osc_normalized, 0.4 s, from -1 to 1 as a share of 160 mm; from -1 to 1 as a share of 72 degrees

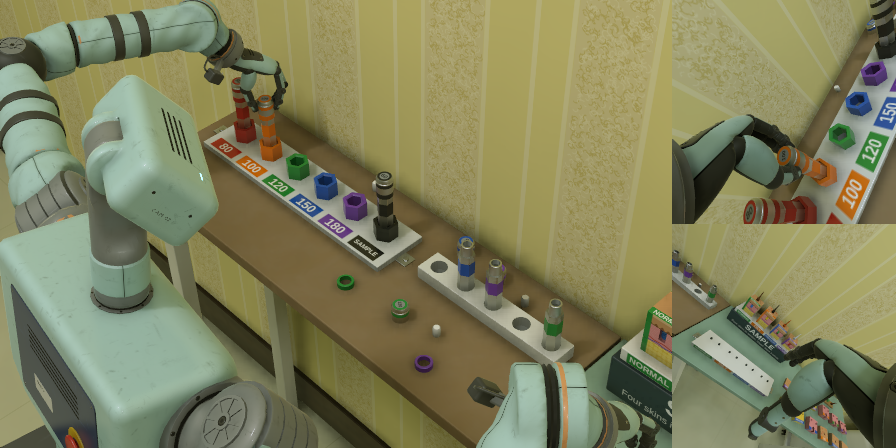R 317 -470 329, 0 0 -100, 100 0 0, 81, tips 13 -10 103, 18 89 104, 3 90 105. L 508 482 122, -1 0 -100, -98 20 1, 19, tips 12 -23 104, 21 -55 106, 5 -54 105. Base. Camera -212 -875 1237, 39 63 -67, 82 -57 -5

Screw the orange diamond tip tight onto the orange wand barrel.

[0.000, 0.000, 0.000, 0.000, 0.000, 0.000, -1.00, 0.000, 0.000, 0.000, 0.000, 0.000, 0.000, 0.000, 0.000, 0.000, 0.005, 0.003, 0.001, 0.001, -0.003, -0.580, 0.89, 0.000, 0.000, 0.000, 0.000, 0.000, 0.000, 0.000, 0.000, 0.000, 0.000, 0.000, 0.000]
